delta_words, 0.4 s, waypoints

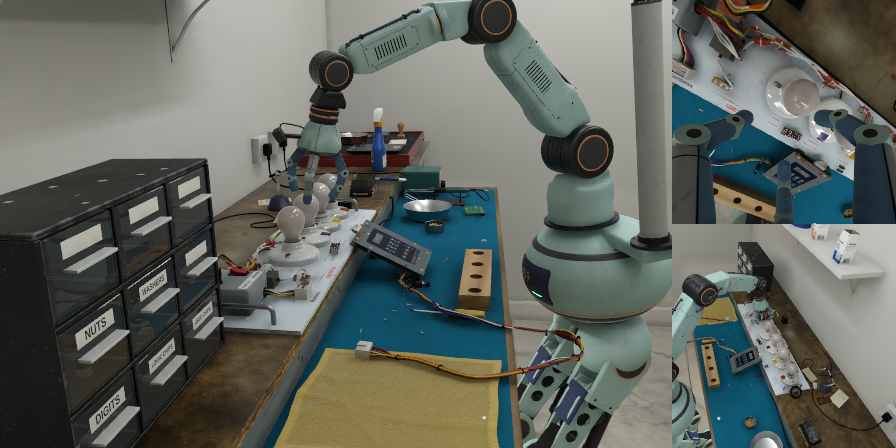R -63 293 1324, -20 98 5, 14 -2 99, 78, tips 0 -47 146, 41 23 146, -40 24 146. Base. Camera 1385, -1 27 96, 100 4 0

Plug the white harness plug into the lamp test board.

R right 34 down 6 near 12 tipaway 13 ccw 39 tipleft 5 open 1t500500500i500500500m500500500 B500500500
